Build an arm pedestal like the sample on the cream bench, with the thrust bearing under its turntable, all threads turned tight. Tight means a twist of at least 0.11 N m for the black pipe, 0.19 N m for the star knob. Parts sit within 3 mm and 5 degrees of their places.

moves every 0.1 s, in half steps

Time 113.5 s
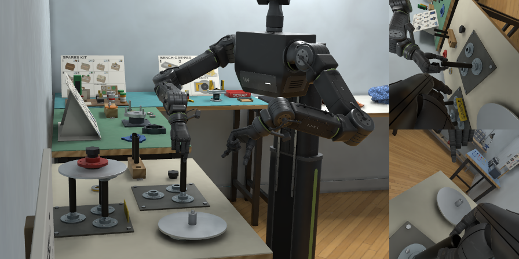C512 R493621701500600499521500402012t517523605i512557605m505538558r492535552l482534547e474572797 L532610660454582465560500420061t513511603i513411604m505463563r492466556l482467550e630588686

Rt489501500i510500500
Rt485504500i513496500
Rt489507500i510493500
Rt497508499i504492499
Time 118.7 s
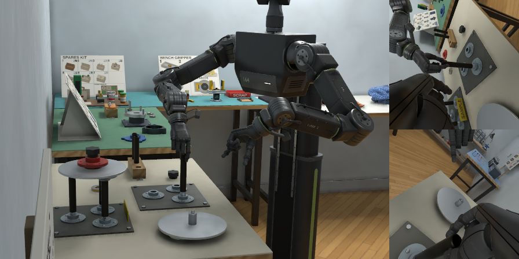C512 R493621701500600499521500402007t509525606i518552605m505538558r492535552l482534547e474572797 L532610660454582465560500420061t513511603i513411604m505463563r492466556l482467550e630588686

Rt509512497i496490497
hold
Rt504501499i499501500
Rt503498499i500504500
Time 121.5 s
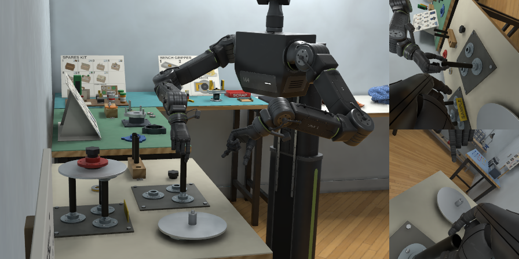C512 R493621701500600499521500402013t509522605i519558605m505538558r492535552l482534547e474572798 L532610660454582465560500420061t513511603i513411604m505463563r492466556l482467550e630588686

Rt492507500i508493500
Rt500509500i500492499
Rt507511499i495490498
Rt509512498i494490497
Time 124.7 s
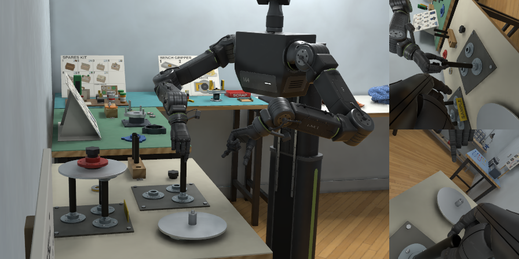C512 R493621701500600499521500402008t513525606i515553605m505538558r492535552l482534547e474572797 L532610660454582465560500420061t513511603i513411604m505463563r492466556l482467550e630588686

Rt504501499i498501500
Rt502498500i498504500
Rt502497500i499505500
Rt498498500i502503500
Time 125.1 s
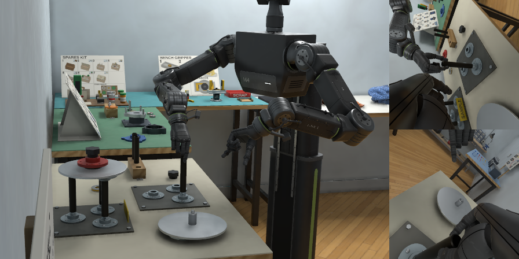C512 R493621701500600499521500402011t517523605i512557605m505538558r492535552l482534547e474572797 L532610660454582465560500420061t513511603i513411604m505463563r492466556l482467550e630588686

Rt491500500i508501500
Rt486503500i512497500
Rt487506500i512494500
Rt493507499i506493499
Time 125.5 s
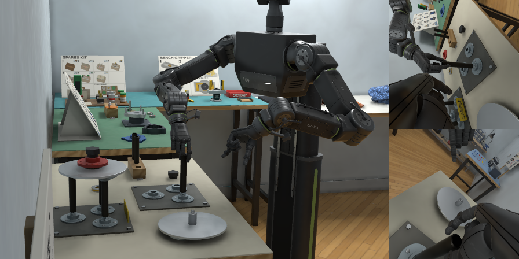C512 R493621701500600499521500402009t503524606i525555606m505538558r492535552l482534547e474572797 L532610660454582465560500420061t513511603i513411604m505463563r492466556l482467550e630588686

Rt502509499i499492499
Rt507511499i494490498
Rt509511499i494490498
Rt510507499i496494498
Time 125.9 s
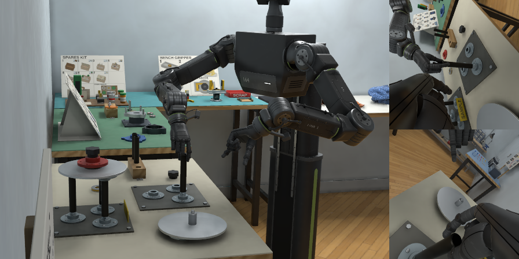C512 R493621702500600499521499402001t502530605i524549605m505538558r492535552l482534547e474572798 L532610661454582465560500420061t513511603i513411604m505463563r492466556l482467550e630588686

Ri496494497
Rt510508498i495494497
Rt511509498i495493497
Rt511509497i495493497
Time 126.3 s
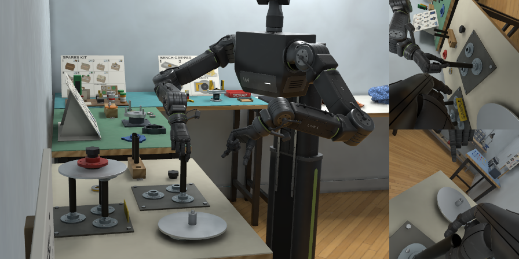C512 R493621701500600499521500402005t505527605i521551605m505538558r492535552l482534547e474572798 L532610660454582465560500420061t513511603i513411604m505463563r492466556l482467550e630588686

Rt511510497i495492497
Rt510511497i495491497
Rt509512497
hold
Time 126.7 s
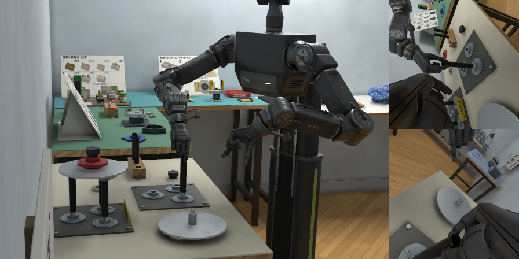C512 R493621701500600499521500402008t512525606i514553606m505538558r492535552l482534547e474572797 L532610660454582465560500420061t513511603i513411604m505463563r492466556l482467550e630588686

Rt504500500i498502500
Rt504497499i499505500
Rt501497499
Rt494498499i505502499
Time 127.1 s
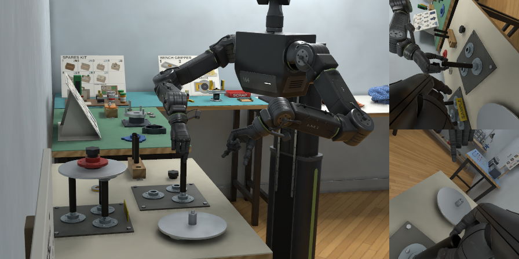C512 R493621701500600499521500402012t516523605i513557606m505538558r492535552l482534547e474572797 L532610660454582465560500420061t513511603i513411604m505463563r492466556l482467550e630588686

Rt488502500i511499500
Rt486505500i513495500
Rt491507500i509494500
Rt499508500i502492499
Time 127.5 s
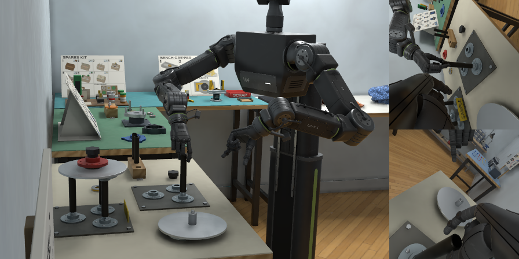C512 R493621701500600499521500402007t502526605i526554605m505538558r492535552l482534547e474572797 L532610660454582465560500420061t513511603i513411604m505463563r492466556l482467550e630588686

Rt506510499i496490498
Rt509512498i494489497
Rt509508499i495493498
Rt509508499i495494498
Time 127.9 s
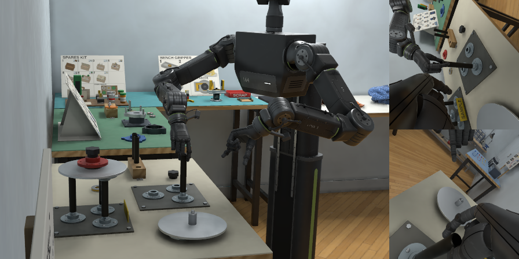C512 R493621702500600499521500402001t503529605i524548605m505538558r492535552l482534547e474572798 L532610661454582465560500420061t513511603i513411604m505463563r492466556l482467550e630588686

Rt509508499
Rt510509498i495494497
Rt511509497i495494497
Rt511510497i494493497
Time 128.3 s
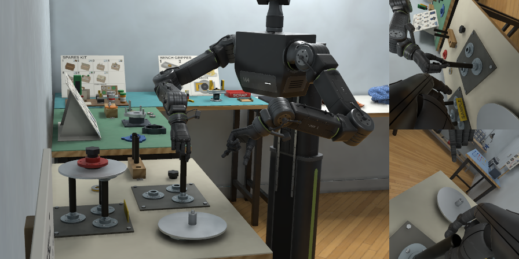C512 R493621702500600499521500402006t507526606i520551605m505538558r492535552l482534547e474572797 L532610661454582465560500420061t513511603i513411604m505463563r492466556l482467550e630588686

Rt510511497i495492497
Rt509512496i496491497
Rt507513496
Rt503501499i498501500
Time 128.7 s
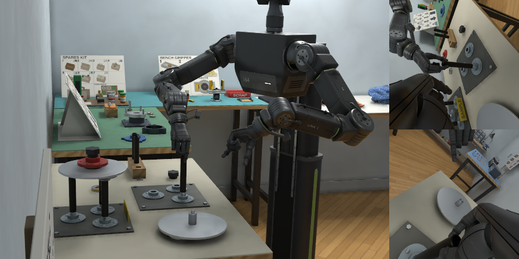C512 R493622701500600499521500402008t515525605i513553605m505538558r492535552l482534547e474572797 L532610660454582465560500420061t513511603i513411604m505463563r492466556l482467550e630588686

Rt502497500i499504500
Ri499505500
Rt496498500i503503500
Rt490500500i509500500
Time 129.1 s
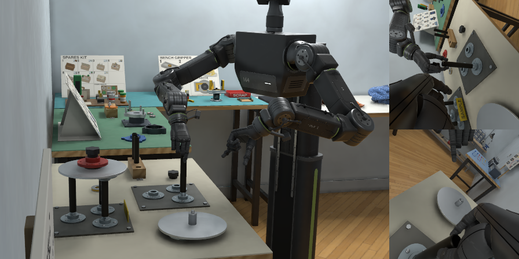C512 R493621701500600499521500402013t516523605i513558605m505538558r492535552l482534547e474572797 L532610660454582465560500420061t513511603i513411604m505463563r492466556l482467550e630588686

Rt485504500i513496500
Rt487506500i511494500
Rt495508499i505493499
Rt504510499i498491498
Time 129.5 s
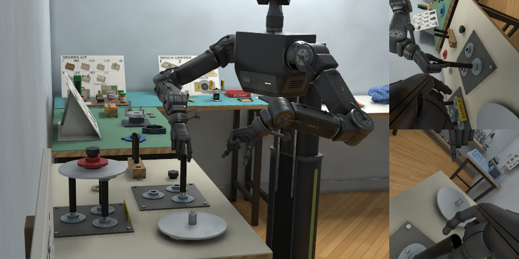C512 R493621701500600499521500402005t501527605i527552605m505538558r492535552l482534547e474572797 L532610660454582465560500420061t513511603i513411604m505463563r492466556l482467550e630588686

Rt508511499i494490498
Rt510508499
hold
Rt510508498i496494497
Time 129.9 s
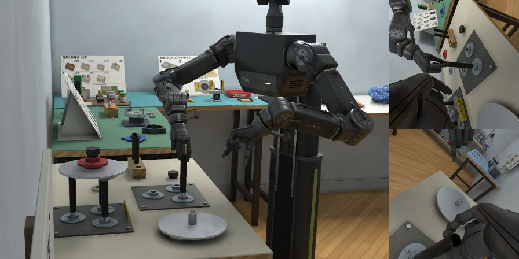C512 R493621702500600499521499402002t504529605i524549606m505538558r492535552l482534547e474572798 L532610661454582465560500420061t513511603i513411604m505463563r492466556l482467550e630588686

Rt510508498i495494497
Rt510509498i494494497
Rt511510497i494493497
Rt511511497i495492497
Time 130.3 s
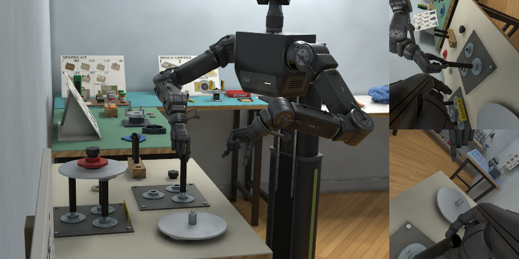C512 R493621701500600499521499402006t507526606i519552605m505538558r492535552l482534547e474572797 L532610660454582465560500420061t513511603i513411604m505463563r492466556l482467550e630588686

Ri496491497
Rt508513496
Rt504502499i497500500
Rt503499499i498503500
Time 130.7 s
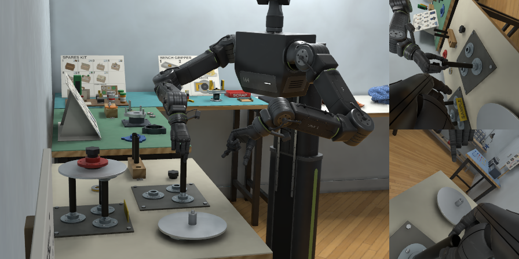C512 R493621701500600499521500402009t515525606i513554606m505538558r492535552l482534547e474572797 L532610660454582465560500420061t513511603i513411604m505463563r492466556l482467550e630588686

Rt503497500i499505500
Rt499498500i501504500
Rt493499500i507502500
Rt487502500i512497500
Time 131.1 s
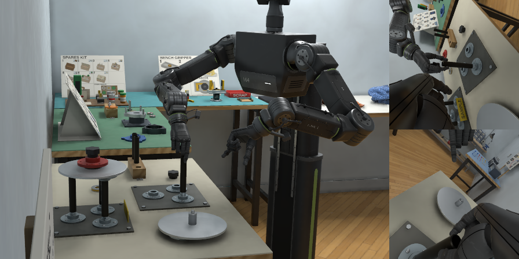C512 R493621701500600499521500402013t514522605i515558606m505538558r492535552l482534547e474572797 L532610660454582465560500420061t513511603i513411604m505463563r492466556l482467550e630588686

R502500504t486506500i512494500
Rt492507499i507493499
Rt500509499i500492498
Rt507511499i495490498
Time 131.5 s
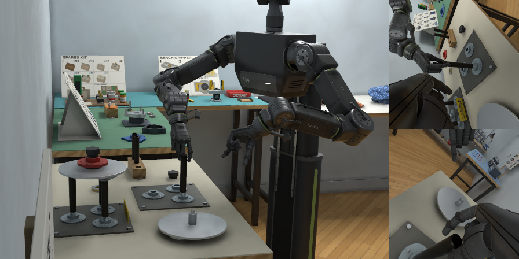C512 R493622702500600499521500402004t501528605i526551605m505538558r492535552l482534547e474572798 L532610660454582465560500420061t513511603i513411604m505463563r492466556l482467550e630588686

Rt509511499i494490498
R501498502t510508499i496494498
Ri496494498
Rt510508498i496494497
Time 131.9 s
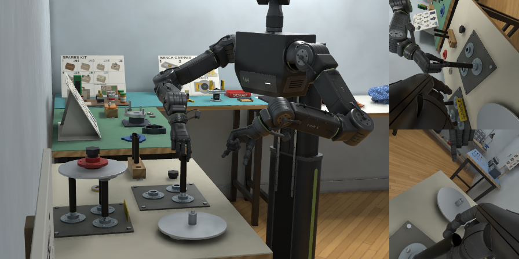C512 R493622702500600499521499402003t504528606i523549605m505538558r492535552l482534547e474572798 L532610661454582465560500420061t513511603i513411604m505463563r492466556l482467550e630588686

Rt510509498i495494497
Rt510509497i494494497
Rt510510497i494493497
Rt510511496i495492497
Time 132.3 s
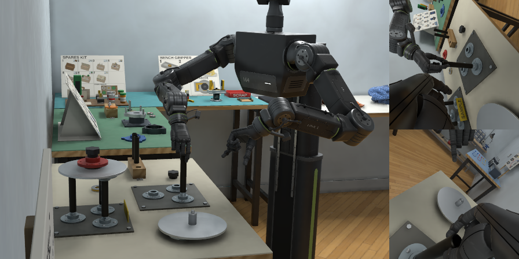C512 R493622702500600499521500402007t509525606i518552605m505538558r492535552l482534547e474572798 L532610660454582465560500420061t513511603i513411604m505463563r492466556l482467550e630588686

hold
Rt507513496
Rt503500500i498502500
Rt502497500i498505500
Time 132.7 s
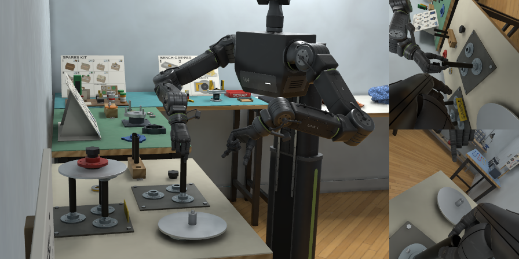C512 R493622701500600499521500402008t516525605i514554605m505538558r492535552l482534547e474572798 L532610660454582465560500420061t513511603i513411604m505463563r492466556l482467550e630588686

Rt500496500
Rt495497500i504503500
Rt488501500i510499500
Rt485505500i513495500
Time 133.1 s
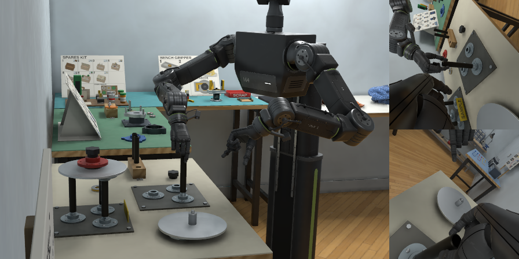C512 R493622701500600499521500402013t511522605i518558605m505538558r492535552l482534547e474572798 L532610660454582465560500420061t513511603i513411604m505463563r492466556l482467550e630588686

Rt489507500i510493500
Rt497508499i503493499
Rt505510499i497491498
Rt509511498i494490497
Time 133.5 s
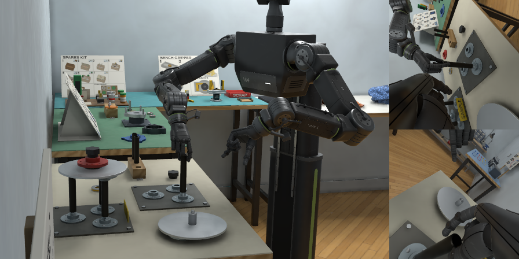C512 R493622702500600499521500402002t502529605i525549605m505538558r492535552l482534547e474572798 L532610661454582465560500420061t513511603i513411604m505463563r492466556l482467550e630588686

Rt510508499i495493498
hold
Rt509508499i495493498
Rt510508498i495493497
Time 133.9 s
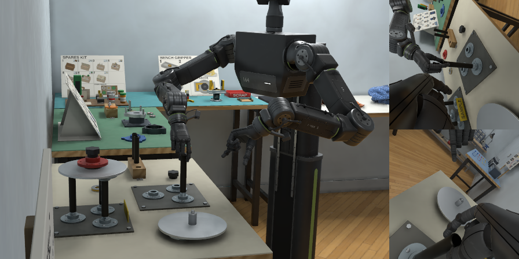C512 R493622702500600499521499402003t504528605i523550605m505538558r492535552l482534547e474572798 L532610660454582465560500420061t513511603i513411604m505463563r492466556l482467550e630588686

Rt511509497i495493497
R501500502t511510497i495493497
Rt511511497i495492497
Ri495491497
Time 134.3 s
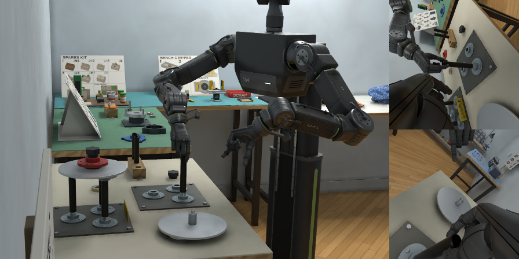C512 R493622701500600499521499402007t511525606i517553605m505538558r492535552l482534547e474572797 L532610660454582465560500420061t513511603i513411604m505463563r492466556l482467550e630588686

Rt507513496
Rt504501499i498501500
Rt502498499i499503500
Rt502497500i500504500
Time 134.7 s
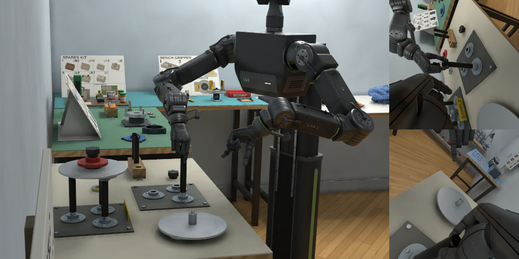C512 R493622701500600499521500402010t516524605i513555606m505538558r492535552l482534547e474572797 L532610660454582465560500420061t513511603i513411604m505463563r492466556l482467550e630588686

Rt498498500i502503500
Rt492500500i508501500
Rt486503500i512497500
Rt486506500i512494500
